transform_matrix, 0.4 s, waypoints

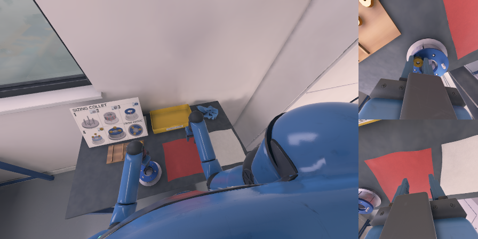R 430 -259 117, 0 1 -100, -15 -99 -1, 54. L 399 70 86, 0 1 -100, -79 -62 -1, 25. Base. Camera 97 -28 876, 54 -22 -81, -38 -92 0
right matrix: 0.988 -0.152 0.005 0.430 -0.152 -0.988 0.005 -0.259 0.004 -0.006 -1.000 0.117; gripper: 0.054
left matrix: 0.617 -0.787 0.002 0.399 -0.787 -0.617 0.010 0.070 -0.007 -0.008 -1.000 0.086; gripper: 0.025
base: 0.000 0.000 0.000

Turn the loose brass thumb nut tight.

left matrix: 0.026 -1.000 0.004 0.399 -1.000 -0.026 0.012 0.070 -0.012 -0.005 -1.000 0.086; gripper: 0.022
